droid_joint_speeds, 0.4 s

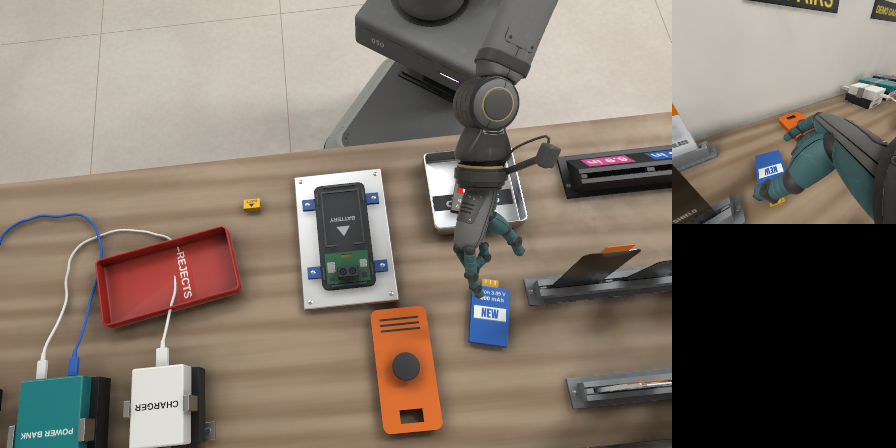R joints 94 -39 115 104 103 22 -16, 523 347 895, 16 70 -70, 98 -22 0, 47, tips 13 -1 104, 12 80 105, 5 36 62. Torso joints 413. Camera 781 299 1588, -27 -23 -94, -54 84 -5

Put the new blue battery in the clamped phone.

[0.70, -0.47, 0.08, -1.08, -0.56, 1.01, -0.21, 0.42, 0.000, 0.000, 0.000, 0.000, 0.000, 0.000, 0.000, 0.000, 0.000, 0.000]
